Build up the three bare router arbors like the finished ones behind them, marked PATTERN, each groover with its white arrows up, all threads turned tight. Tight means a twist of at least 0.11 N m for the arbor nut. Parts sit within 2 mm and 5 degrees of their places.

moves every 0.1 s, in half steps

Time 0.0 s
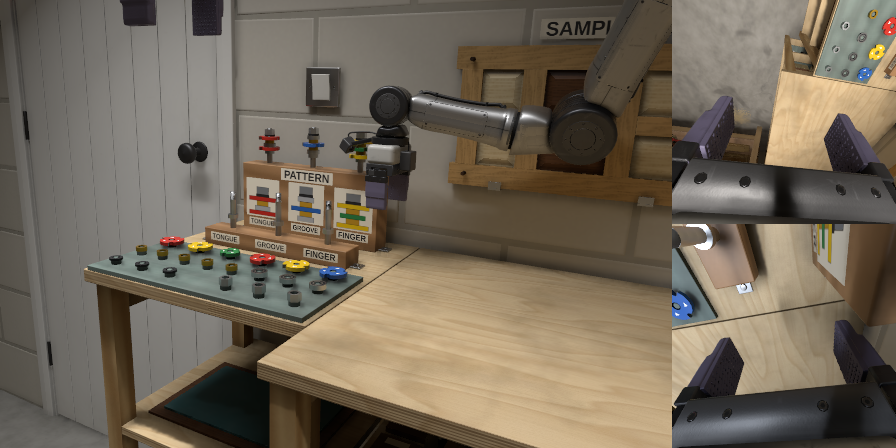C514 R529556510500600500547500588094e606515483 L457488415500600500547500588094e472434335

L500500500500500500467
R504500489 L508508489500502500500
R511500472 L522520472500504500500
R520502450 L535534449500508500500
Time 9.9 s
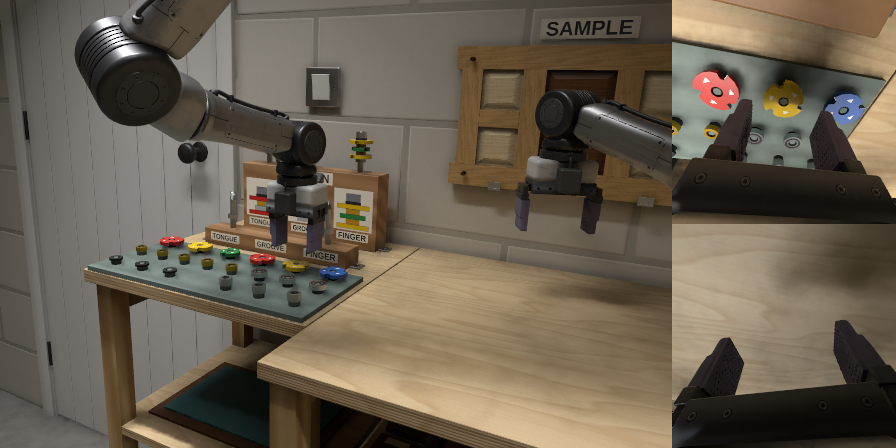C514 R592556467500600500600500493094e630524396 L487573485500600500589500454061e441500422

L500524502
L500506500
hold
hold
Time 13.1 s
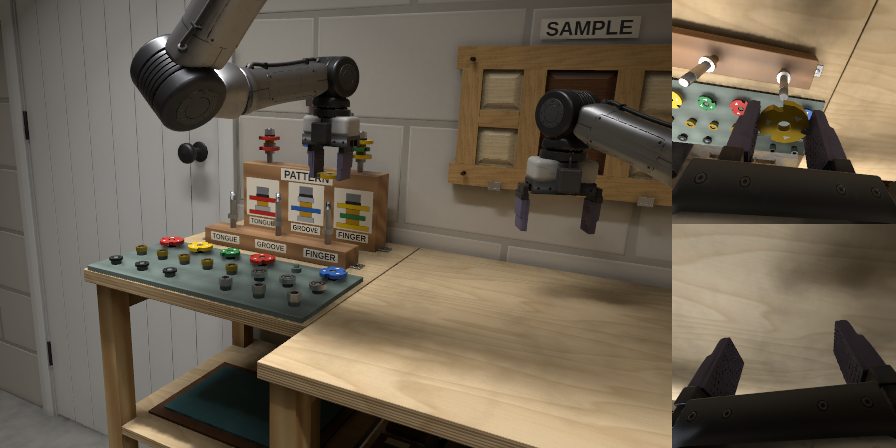C514 R592556467500600500600500493094e630524396 L501544508500600500588500453047e449503445

hold
hold
L498536498
L498570498
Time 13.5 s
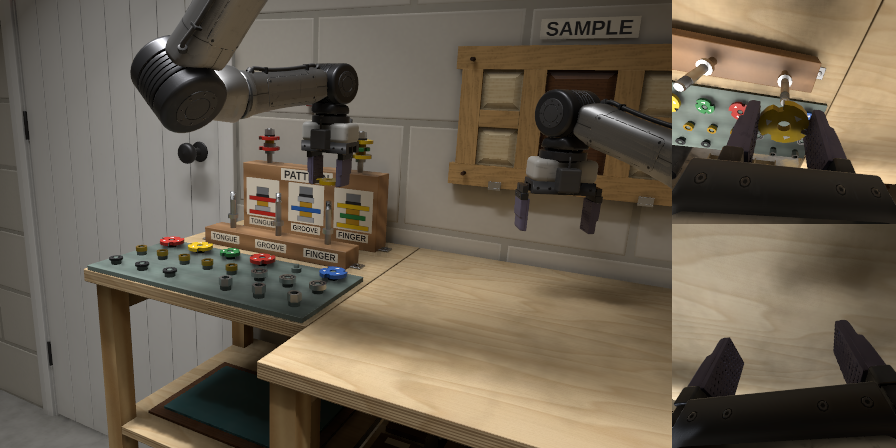C514 R592556467500600500600500493094e630524396 L500549508500600500588500453047e449503445

L500564496
L500538500
L500536500
L500546500
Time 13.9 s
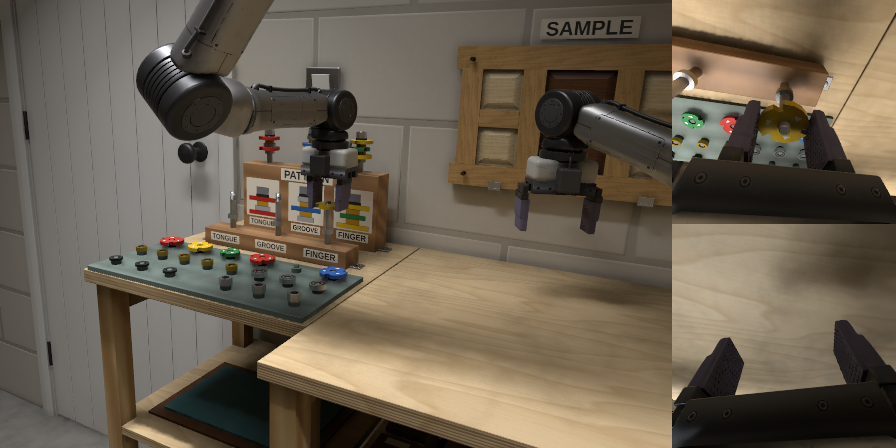C514 R592556467500600500600500493094e630524396 L500560508500600500588500453047e452506443

L500552500
L500550500
L500534500
L500516500500500500511
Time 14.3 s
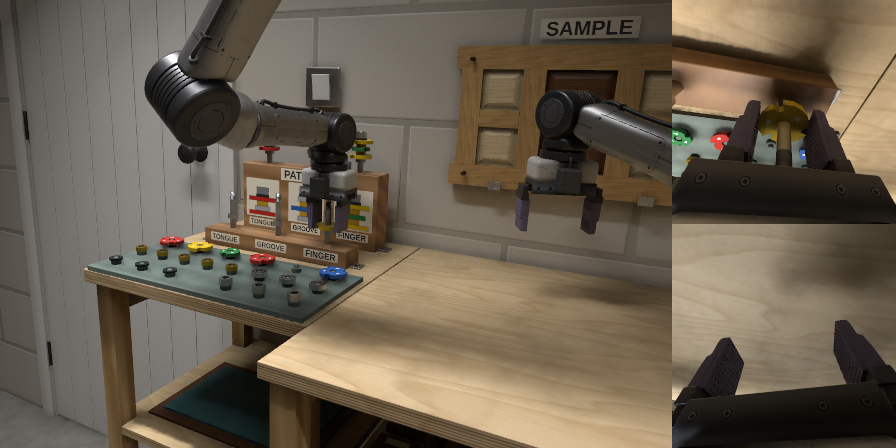C514 R592556467500600500600500493094e630524396 L501568508500600500588500453047e455508442

hold
hold
L500500500
hold
hold
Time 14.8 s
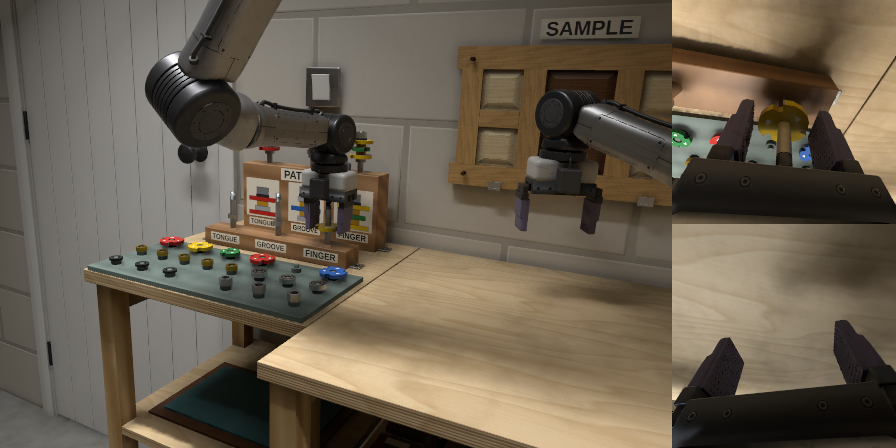C514 R592556467500600500600500493094e630524396 L501569508500600500588500453058e455508442

L493484486
L482468467
L461468444
L445478430500500500474
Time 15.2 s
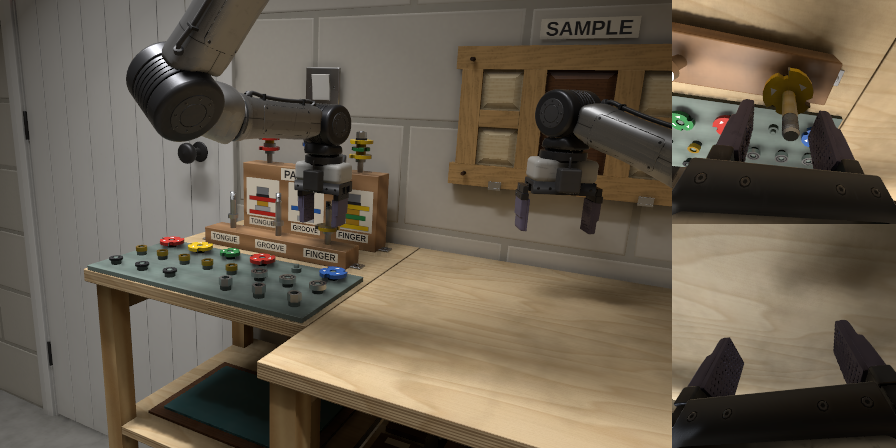C514 R592556467500600500600500493094e630524396 L496564501500600500588500453058e448505436

L425496433
L411514444
L406526452e448452448
L406532456
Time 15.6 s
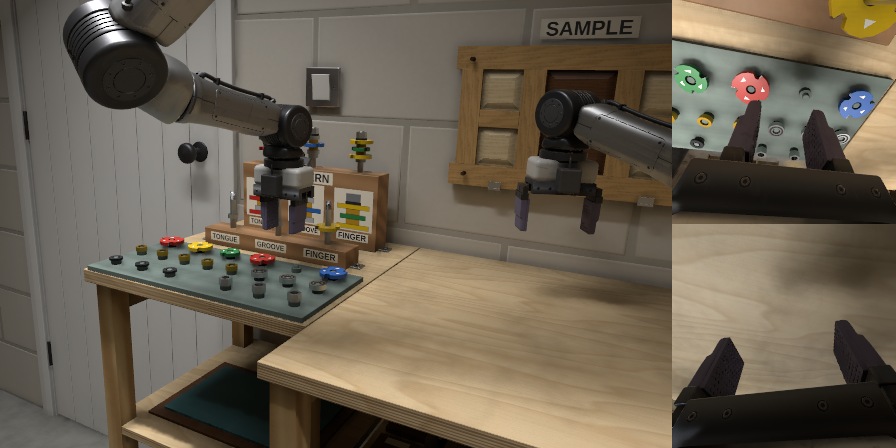C514 R592556467500600500600500493094e630524396 L478566488500600500588500453041e435494424

L412536460
L420538468
L441536475
L461528482
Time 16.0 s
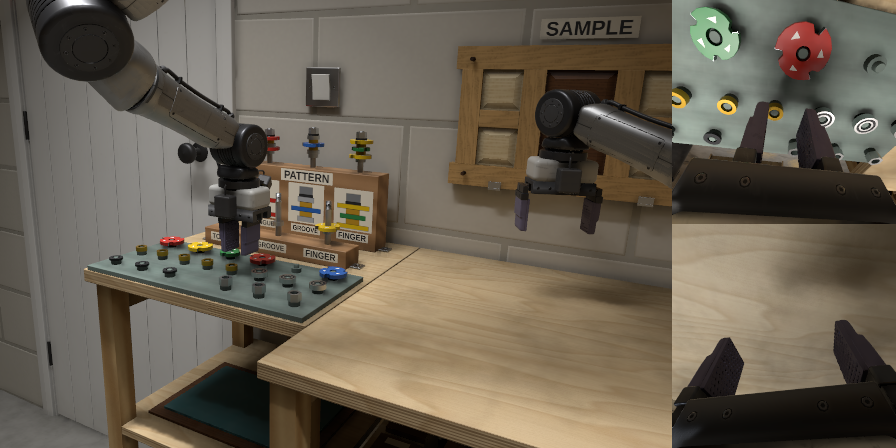C514 R592556467500600500600500493094e630524396 L463573481500600500588500453032e429487418

L482514491
L494504496
hold
hold
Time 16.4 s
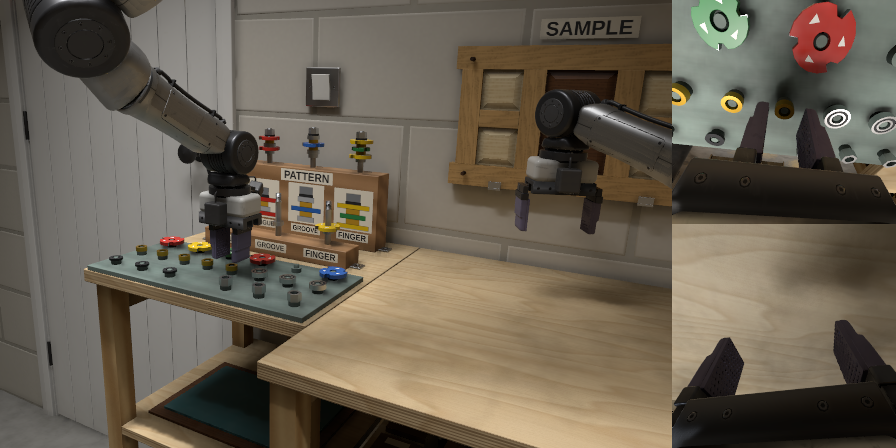C514 R592556467500600500600500493094e630524396 L459576479500600500588500453032e428486417

L502518500
L502532500500500500494
L502526500
L498512500
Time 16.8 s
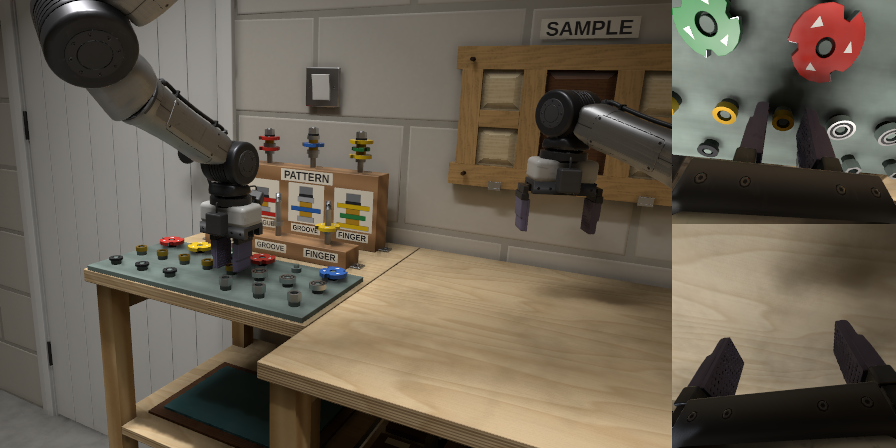C514 R592556467500600500600500493094e630524396 L459580479500600500588500453032e431489418

L498504500
hold
L502500500500500500487
hold
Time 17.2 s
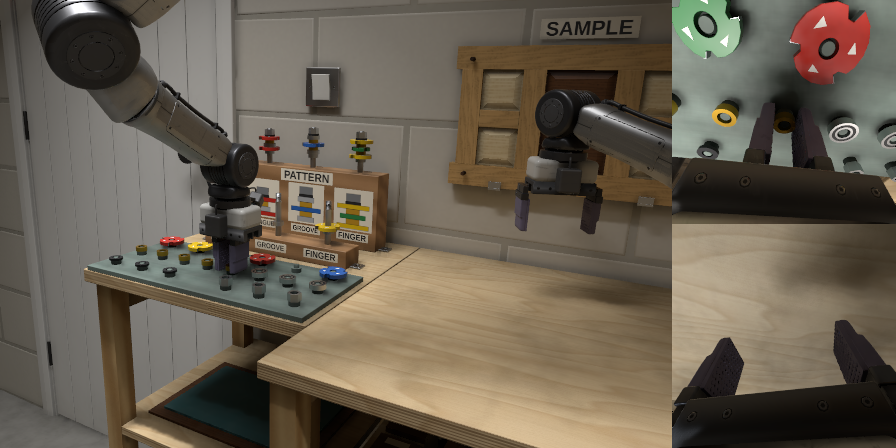C514 R592556467500600500600500493094e630524396 L459581480500600500588500453020e431489418

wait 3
L500500500500500500490
hold
hold
L500482500
L504460504
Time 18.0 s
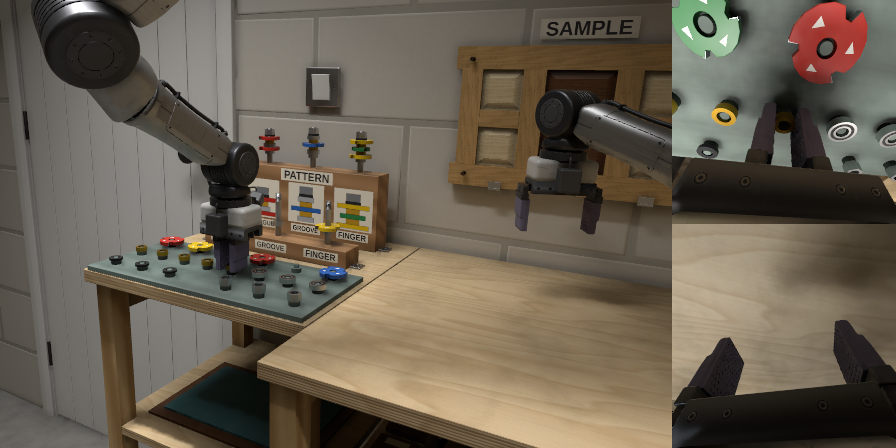C514 R592556467500600500600500493094e630524396 L460579479500600500588500453019e430488417

L512436509
L525420519
L543416530
L560422541
